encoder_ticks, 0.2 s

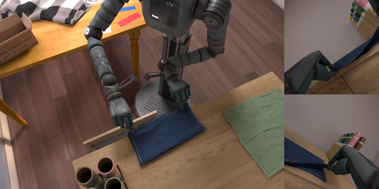R joints 43 26 -67 85 -148 2 -163, 528 83 939, 45 57 -69, 43 54 73, 0, tips 14 38 126, 17 52 126, 6 45 63, -10 43 56, -22 42 51. L joints -18 12 -44 110 -95 -97 92, 316 211 893, 50 64 -59, -36 -47 -81, 0, tips 14 -38 125, 17 -51 125, 6 -45 63, -10 -43 56, -22 -42 51. Torso joints 768. Camera 776 295 1779, -42 -26 -87, -49 87 -2
2538,2338,1289,3014,367,2070,188,0,14,38,126,17,52,126,6,45,63,-10,43,56,-22,42,51,1838,2184,1551,3296,964,942,3094,0,14,-38,125,17,-51,125,6,-45,63,-10,-43,56,-22,-42,51,768

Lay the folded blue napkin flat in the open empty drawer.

2535,2350,1269,3002,371,2049,190,0,17,61,117,20,32,118,6,44,63,-10,43,55,-22,41,52,1838,2184,1551,3296,964,942,3094,0,17,-59,117,20,-33,118,6,-45,63,-10,-44,55,-21,-41,51,768
